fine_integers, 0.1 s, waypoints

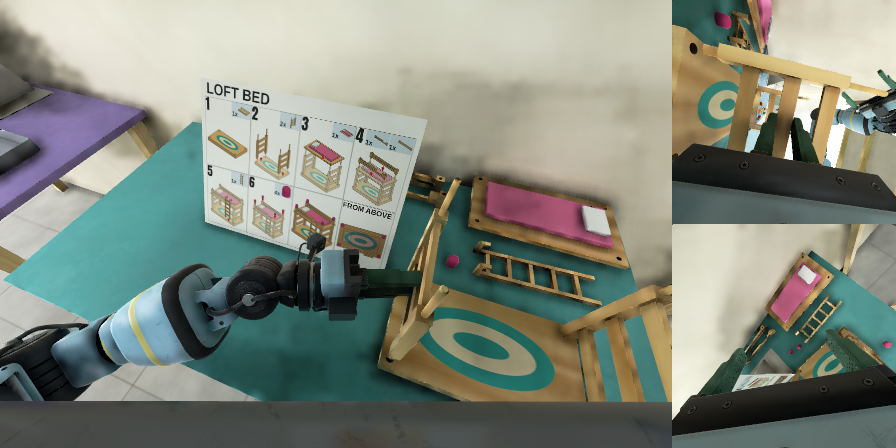R 424 -365 409, 46 -11 -88, -78 -53 -34, 110. L 361 -102 156, 2 -100 -1, 0 -1 100, 21. Base. Head 0 53. Camera 201 0 505, 60 0 -80, 0 -100 0
42391,-36541,40930,-25389,14520,-7085,11000,36143,-10197,15562,15789,152,140,2114,0,0,0,11,9244

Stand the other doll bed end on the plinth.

42380,-36426,40938,-25391,14519,-7088,11000,36067,-9774,14608,15877,235,234,14,-40,5,-3,184,9195
